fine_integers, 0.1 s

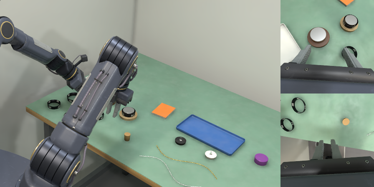R 527 -116 132, 0 17 -99, 0 -99 -17, 18. L 687 73 71, 43 -53 -73, -78 -63 0, 85. Camera -703 -792 1090, 77 36 -53, 46 -88 8
52658,-11574,13247,-29714,-4,24,1830,68699,7317,7123,23997,-11437,9523,8451

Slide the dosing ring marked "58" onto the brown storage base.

52658,-11556,13250,-29713,-18,0,1831,67980,12763,6934,24408,-10854,9673,8452
